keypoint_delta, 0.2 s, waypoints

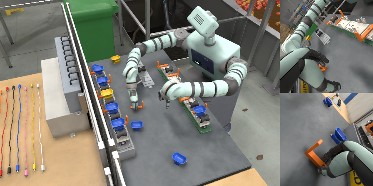R -49 1041 1005, 0 100 0, 11 0 -99, 11, tips 13 27 105, 18 50 106, 3 50 105. L 111 912 908, 0 100 0, 31 0 -95, 53, tips 13 -6 104, 18 -72 105, 3 -72 105. Base. Camera 1904, -1 68 73, 100 2 0

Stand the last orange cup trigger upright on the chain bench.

R500499500500501490498501511t502520492i499489495m501493497 L500500500498500504501500496t500501500i500499500m500500500 B500500500
